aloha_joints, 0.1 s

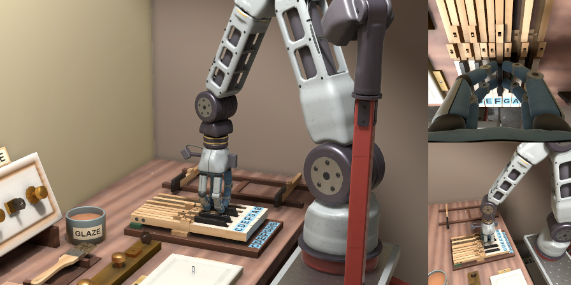R joints 21 17 137 0 26 67, 634 -131 72, 0 0 -100, 2 -100 0, 3, tips 19 -9 146, 18 11 146, -18 10 146, -18 -10 146. Torso joints 370. Camera 11 1376 708, 37 -89 -28, -92 -39 1
[0.372, 0.295, 2.392, 0.006, 0.456, 1.172, 0.03, 0.019, -0.009, 0.146, 0.018, 0.011, 0.146, -0.018, 0.010, 0.146, -0.018, -0.010, 0.146, 0.370]

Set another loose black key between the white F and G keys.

[0.368, 0.301, 2.391, -0.009, 0.455, 1.189, 0.00, 0.019, 0.007, 0.138, 0.018, -0.016, 0.132, -0.018, -0.017, 0.132, -0.018, 0.016, 0.132, 0.370]
